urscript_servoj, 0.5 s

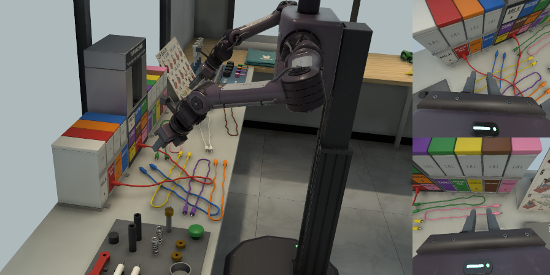R joints 52 91 -75 123 -31 -23 101, 484 -346 960, 62 7 -78, 11 -99 0, 24. L joints 36 91 -55 120 -33 -4 80, 482 302 977, 54 -34 -77, -54 -84 -1, 24. Torso joints 783. Base. Camera 200 1526 1620, 10 -89 -44, -99 -13 5
servoj([0.9087, 1.5936, -1.3084, 2.1429, -0.5414, -0.4098, 1.7658]) # right
rq_move(200) # right
servoj([0.6248, 1.5941, -0.9632, 2.1008, -0.5693, -0.0740, 1.4022]) # left
rq_move(199) # left
set_torso([0.783])
set_base([0.000, 0.000, 0.0000])

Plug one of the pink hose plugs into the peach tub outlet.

servoj([0.8975, 1.4103, -1.2906, 2.0326, -0.7034, -0.6880, 2.1331]) # right
servoj([0.6378, 1.7572, -0.9501, 2.1400, -0.5513, 0.2474, 1.2188]) # left
set_base([0.000, 0.000, -0.0001])
